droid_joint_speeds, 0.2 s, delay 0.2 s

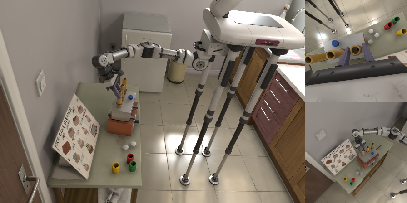R joints 5 97 -87 55 122 -110 -113, 743 277 288, -49 9 -86, 17 98 0, 37. Torso joints 673. Base. Camera 715 1347 1113, -12 -77 -62, -99 6 12

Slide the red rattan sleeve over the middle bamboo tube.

[-0.30, 0.25, -0.19, -0.72, 0.14, -0.27, -0.34, 0.67, -0.002, 0.000, 0.000, 0.00]
